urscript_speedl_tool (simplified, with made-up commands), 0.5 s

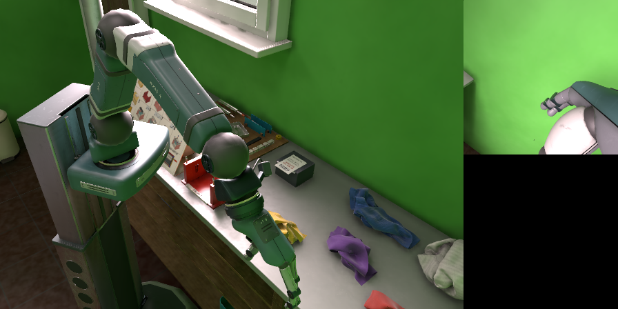R 81 575 416, 1 100 0, 62 0 -79, 96, tips 15 -12 123, 21 106 124, 4 106 125. Base. Camera 1890, 1 59 80, 100 -2 0

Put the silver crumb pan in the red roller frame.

speedl(in_tool([0.002, -0.001, -0.001, 0.00, 0.00, 0.00]), a=5)
rq_move(0)
set_thumb([0.000, 0.000, 0.000])
set_index([0.000, 0.000, 0.000])
set_middle([0.000, 0.000, 0.000])
set_base([0.000, 0.000, 0.567])
